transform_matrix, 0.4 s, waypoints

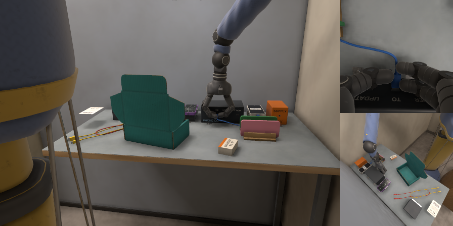R 397 -784 44, 2 4 -100, 51 86 5, 5, tips 0 -15 158, 15 8 161, -15 16 159. Base. Camera -478 -249 400, 90 -31 -31, -34 -94 -5
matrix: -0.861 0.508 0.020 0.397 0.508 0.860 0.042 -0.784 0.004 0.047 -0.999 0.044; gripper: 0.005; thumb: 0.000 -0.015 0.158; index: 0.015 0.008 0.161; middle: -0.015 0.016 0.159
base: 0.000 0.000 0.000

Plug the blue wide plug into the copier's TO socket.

matrix: -0.861 0.509 0.018 0.401 0.509 0.859 0.044 -0.786 0.007 0.047 -0.999 0.044; gripper: 0.000; thumb: 0.000 0.004 0.147; index: 0.015 -0.009 0.150; middle: -0.015 0.000 0.151
